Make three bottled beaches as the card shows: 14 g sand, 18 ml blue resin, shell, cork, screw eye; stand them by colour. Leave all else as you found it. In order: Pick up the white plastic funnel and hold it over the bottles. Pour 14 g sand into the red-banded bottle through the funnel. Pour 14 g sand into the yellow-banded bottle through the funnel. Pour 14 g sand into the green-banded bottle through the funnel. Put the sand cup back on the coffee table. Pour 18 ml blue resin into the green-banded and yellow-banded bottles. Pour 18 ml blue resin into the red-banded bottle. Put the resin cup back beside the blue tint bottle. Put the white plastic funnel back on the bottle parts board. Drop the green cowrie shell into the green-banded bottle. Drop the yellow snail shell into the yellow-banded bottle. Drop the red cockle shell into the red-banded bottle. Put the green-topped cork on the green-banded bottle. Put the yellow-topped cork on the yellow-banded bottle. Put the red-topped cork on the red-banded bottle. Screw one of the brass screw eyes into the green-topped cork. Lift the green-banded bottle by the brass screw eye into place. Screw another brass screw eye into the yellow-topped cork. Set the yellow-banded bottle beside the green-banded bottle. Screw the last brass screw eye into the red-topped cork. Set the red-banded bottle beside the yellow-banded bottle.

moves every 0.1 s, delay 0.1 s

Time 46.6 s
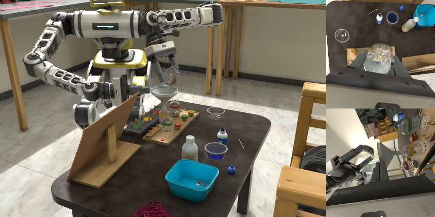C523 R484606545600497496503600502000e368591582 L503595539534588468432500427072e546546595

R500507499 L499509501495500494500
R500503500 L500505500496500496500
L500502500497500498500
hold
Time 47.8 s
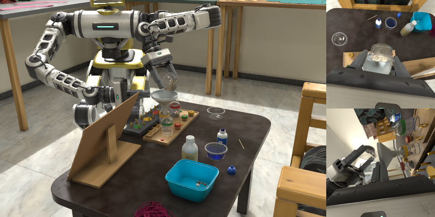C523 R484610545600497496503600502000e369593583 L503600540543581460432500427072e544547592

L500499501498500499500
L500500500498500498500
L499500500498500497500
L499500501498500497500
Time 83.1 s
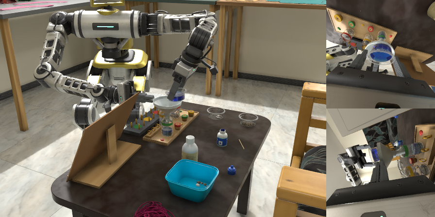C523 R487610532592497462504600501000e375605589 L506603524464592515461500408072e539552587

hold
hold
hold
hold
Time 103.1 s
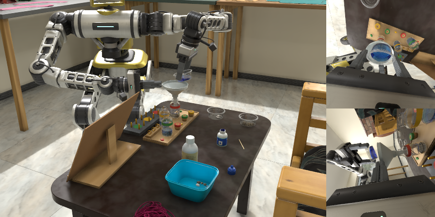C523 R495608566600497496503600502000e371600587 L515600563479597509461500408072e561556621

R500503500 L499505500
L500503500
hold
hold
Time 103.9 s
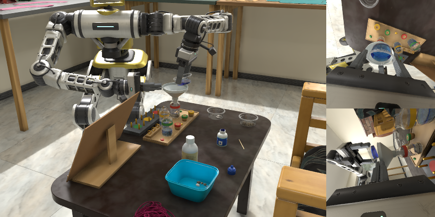C523 R495610566600497496503600502000e371601588 L515603563479597508462500408072e561557621

hold
L500499500499500497500
L501499500498500494500
L501499500497500492500e498494497
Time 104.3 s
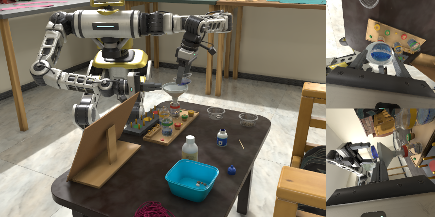C523 R495610566600497496503600502000e371601588 L515603563481598508462500408072e561557621

L500499500497500491500
L500499500496500490500
L500499500496500490500
L500498500496500490500
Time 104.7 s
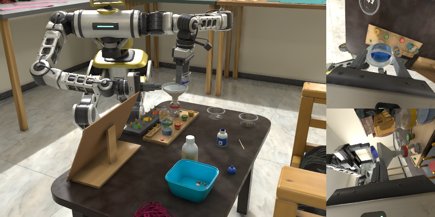C523 R495610566600497496503600502000e371601588 L515602563494600503462500408072e561555619

L500498500496500489500
L500498500495500489500
L499498500495500489500
L499498500496500489500
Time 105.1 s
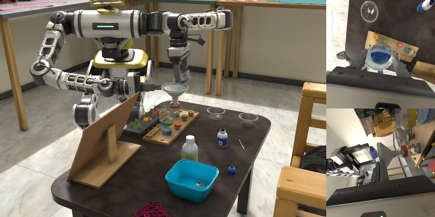C523 R495610566600497496503600502000e371601588 L515602563511599496462500408072e560553616

L499498501496500489500
L499499501496500490500
L499499500497500491500
L499499500498500493500
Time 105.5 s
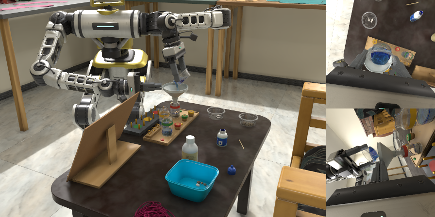C523 R495610566600497496503600502000e371601588 L514601563527596489462500408072e558551612

L500499500498500494500
L500499500
L500500500499500499500
L500500500
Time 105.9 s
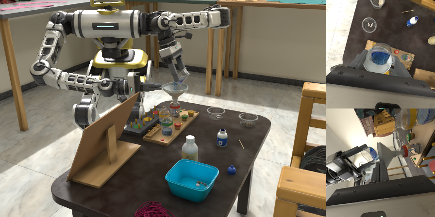C523 R495610566600497496503600502001e371601588 L514600563535593486462501408072e556550609

hold
hold
hold
hold
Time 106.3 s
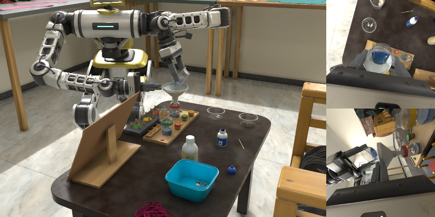C523 R495610566600497496503600502001e371601588 L514600563535592486462500408072e556550609

hold
L500500500502500504500
L501501500504500509500
L501502500505500513500
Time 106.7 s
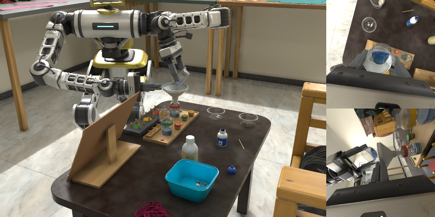C523 R495610566600497496503600502000e371601588 L514600563533593487462500408072e556550610

L501503500505500514500
L501502500505500513500
L501501500504500510500
L500501499502500506500
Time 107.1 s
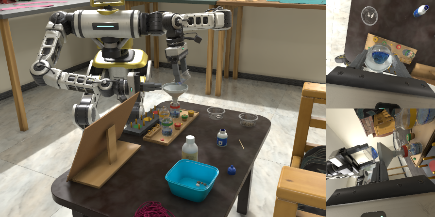C523 R495610566600497496503600502000e371601588 L515601563514599494462500408072e559553616

L500501499501500502500
L500500500
hold
hold
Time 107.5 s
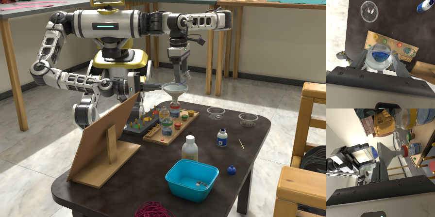C523 R495610566600497496503600502000e371601588 L515602563509600497462500408072e560554617

hold
hold
hold
hold
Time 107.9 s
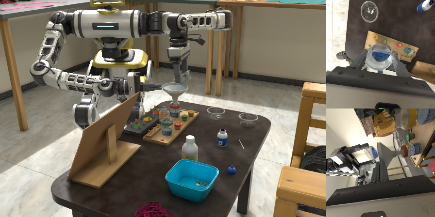C523 R495610566600497496503600502000e371601588 L515602563509600497462500408072e560554617

hold
hold
hold
hold
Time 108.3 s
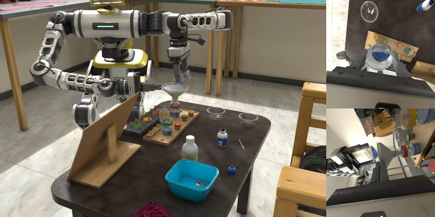C523 R495610566600497496503600502000e371601588 L515602563509600497462500408072e560554617

hold
hold
hold
hold
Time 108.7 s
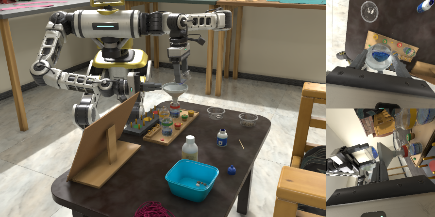C523 R495610566600497496503600502000e371601588 L515602563509600497462500408072e560554617

hold
hold
hold
hold
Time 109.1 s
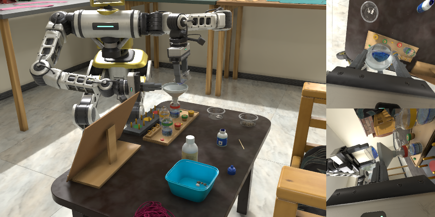C523 R495610566600497496503600502000e371601588 L515602563509600497462500408072e560554617

hold
hold
hold
hold
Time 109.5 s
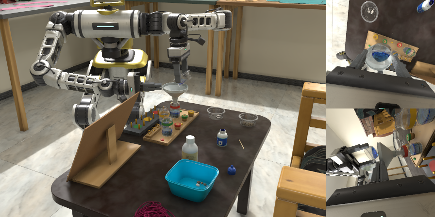C523 R495610566600497496503600502000e371601588 L515602563509600497462500408072e560554617

hold
hold
hold
hold
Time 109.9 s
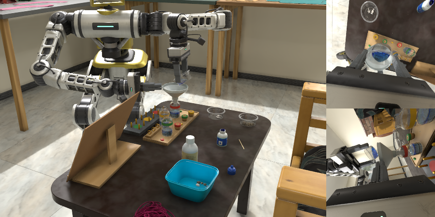C523 R495610566600497496503600502000e371601588 L515602563509600497462500408072e560554617

hold
hold
hold
hold
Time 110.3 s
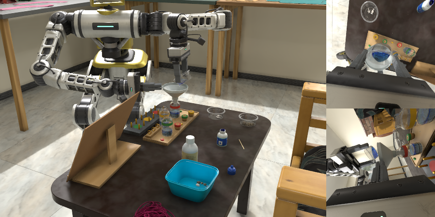C523 R495610566600497496503600502000e371601588 L515602563509600497462500408072e560554617

hold
hold
hold
hold
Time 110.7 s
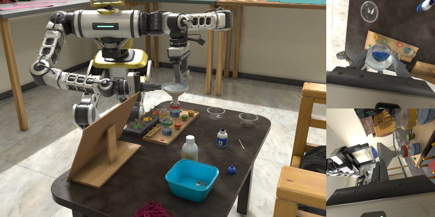C523 R495610566600497496503600502000e371601588 L515602563509600497462500408072e560554617

hold
hold
hold
hold
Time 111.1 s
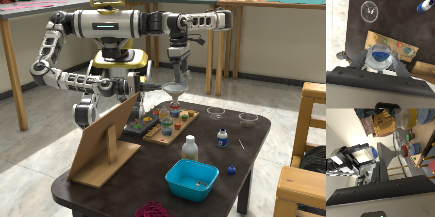C523 R495610566600497496503600502000e371601588 L515602563509600497462500408072e560554617

hold
hold
hold
hold
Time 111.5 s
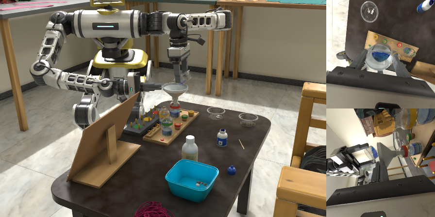C523 R495610566600497496503600502000e371601588 L515602563509600497462500408072e560554617

hold
hold
hold
hold
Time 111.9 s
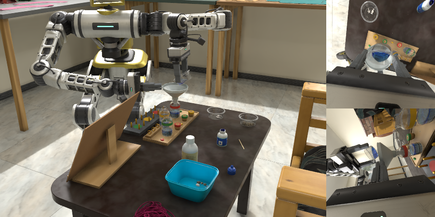C523 R495610566600497496503600502000e371601588 L515602563509600497462500408072e560554617

hold
hold
hold
hold
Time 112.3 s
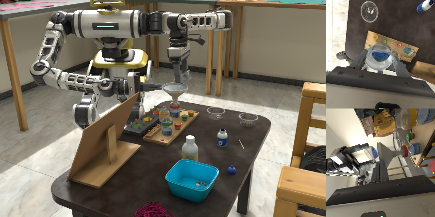C523 R495610566600497496503600502000e371601588 L515602563509600497462500408072e560554617

hold
hold
hold
hold
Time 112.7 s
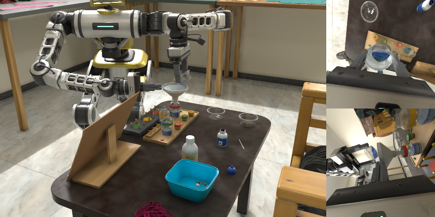C523 R495610566600497496503600502000e371601588 L515602563509600497462500408072e560554617

hold
hold
hold
hold
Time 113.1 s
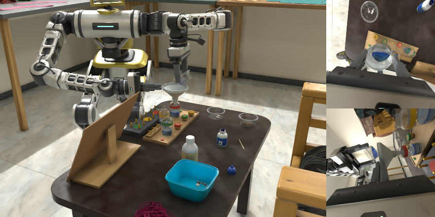C523 R495610566600497496503600502000e371601588 L515602563509600497462500408072e560554617

hold
hold
hold
hold
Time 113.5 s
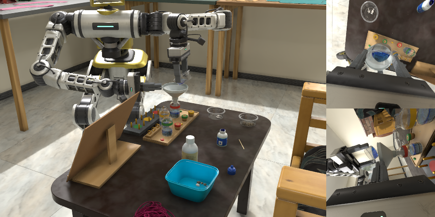C523 R495610566600497496503600502000e371601588 L515602563509600497462500408072e560554617

hold
hold
hold
hold
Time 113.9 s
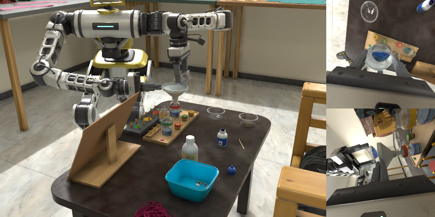C523 R495610566600497496503600502000e371601588 L515602563509600497462500408072e560554617

hold
hold
hold
hold
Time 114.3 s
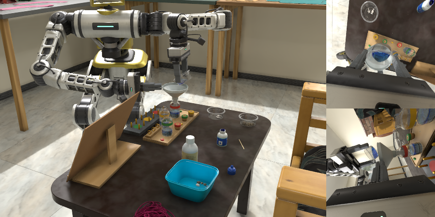C523 R495610566600497496503600502000e371601588 L515602563509600497462500408072e560554617

hold
hold
hold
hold
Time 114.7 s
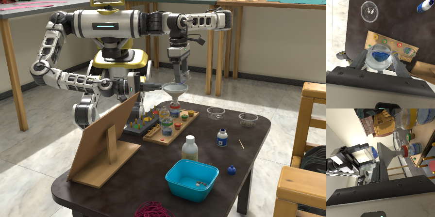C523 R495610566600497496503600502000e371601588 L515602563509600497462500408072e560554617

hold
L500496500
L500491500
L501485496500497501500
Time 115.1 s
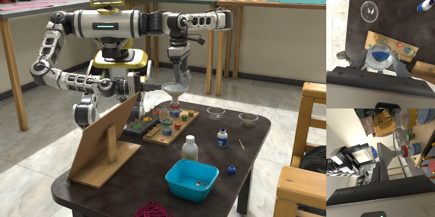C523 R495610566600497496503600502000e371601588 L515601563509600497462500408072e560554617

L503481490501491503500
L507486477501480506500e494490489
L510495465501470508500e493491486
L512499460501466510500e493496485
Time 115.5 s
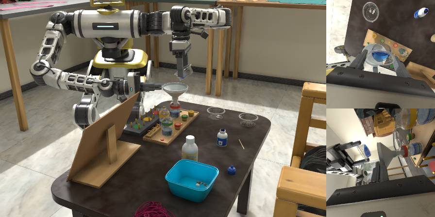C523 R495610566600497496503600502000e371601588 L516594558504600499477500403072e558551614

L512500459499465510500e493497486
L512500458497465510500e493497487
L513500458496465510500
L513500457495465509500
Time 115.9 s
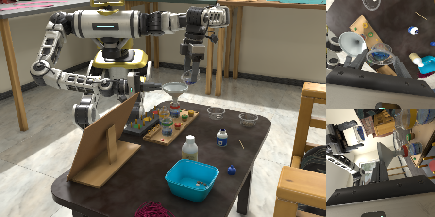C523 R495610566600497496503600502000e371601588 L521594539489599497530500405072e555549607

L513500456494465508500
L514500456492465507500
L515500456491465506500
L516499455490465505500e491497488
